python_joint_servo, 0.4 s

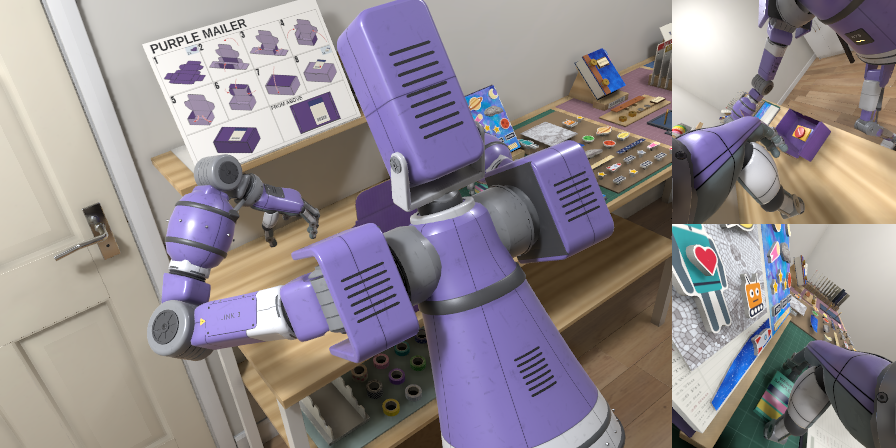R joints 82 36 -33 47 9 -84 81, 607 -517 815, 0 -2 -100, 10 -100 2, 75, tips 15 5 124, 23 103 125, 6 87 125, -10 40 66. L joints 83 49 -28 116 106 -95 -46, 419 144 1041, 16 -8 -98, 24 97 -4, 67, tips 15 -6 125, 24 -88 125, 6 -87 125, -10 -40 66. Torso joints 397. Base. Camera -537 452 1736, 76 -33 -56, -47 -88 -12
right.servo_j([1.434, 0.630, -0.568, 0.812, 0.164, -1.472, 1.412])
right.gripper.move(0.075)
right.move_thumb(0.015, 0.005, 0.124)
right.move_index(0.023, 0.103, 0.125)
right.move_middle(0.006, 0.087, 0.125)
right.move_ring(-0.010, 0.040, 0.066)
left.servo_j([1.452, 0.850, -0.490, 2.030, 1.842, -1.656, -0.795])
left.gripper.move(0.067)
left.move_thumb(0.015, -0.006, 0.125)
left.move_index(0.024, -0.088, 0.125)
left.move_middle(0.006, -0.087, 0.125)
left.move_ring(-0.010, -0.040, 0.066)
torso.move(0.397)
base.move(0.000, 0.000, 0.000)

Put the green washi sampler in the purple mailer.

right.servo_j([1.435, 0.630, -0.568, 0.811, 0.164, -1.471, 1.412])
right.gripper.move(0.052)
right.move_thumb(0.016, 0.023, 0.123)
right.move_index(0.023, 0.094, 0.127)
right.move_middle(0.006, 0.077, 0.124)
right.move_ring(-0.010, 0.040, 0.061)
left.move_index(0.023, -0.087, 0.125)
left.move_middle(0.006, -0.088, 0.125)
